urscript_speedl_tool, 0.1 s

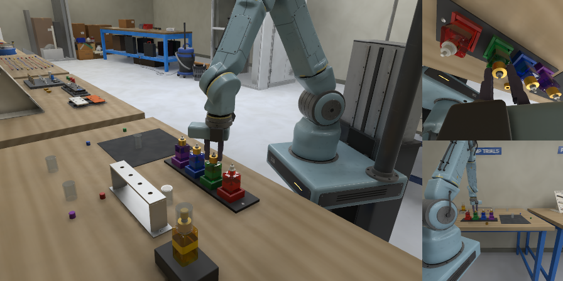R 24 352 714, 0 100 0, -99 0 16, 22. Base. Camera 448, 1 40 92, 100 -2 0

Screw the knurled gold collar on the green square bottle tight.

speedl(in_tool([0.019, 0.001, 0.000, -0.02, 0.02, 2.25]), a=5)
rq_move(210)
set_base([0.000, 0.000, 0.00])
